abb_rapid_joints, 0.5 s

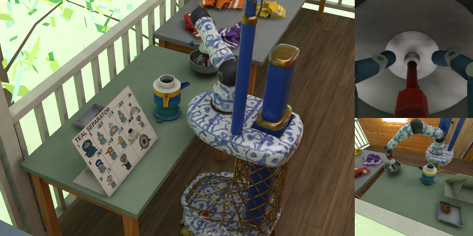R joints 32 65 -34 76 41 51 30, 407 -443 789, 0 -1 -100, -27 -96 1, 52, tips 0 -34 147, 29 17 147, -29 17 147. Torso joints 544. Base. Camera -616 1555 2242, 40 -66 -64, -85 -52 1
MoveAbsJ [31.8,64.8,-34.3,76.1,40.7,51.0,29.7], vmax, fine, tool0;
g_MoveTo 51.7;
Set_thumb [0.0,-34.1,146.6];
Set_index [29.4,16.9,146.8];
Set_middle [-29.1,16.6,146.7];
Set_torso [543.8];
Set_base [0.0,0.0,0.0];

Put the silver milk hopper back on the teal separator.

MoveAbsJ [32.3,66.3,-33.4,75.8,41.2,49.5,29.4], vmax, fine, tool0;
g_MoveTo 51.8;
Set_index [29.8,17.0,146.9];
Set_middle [-29.5,16.7,146.8];
Set_base [0.0,0.1,0.0];
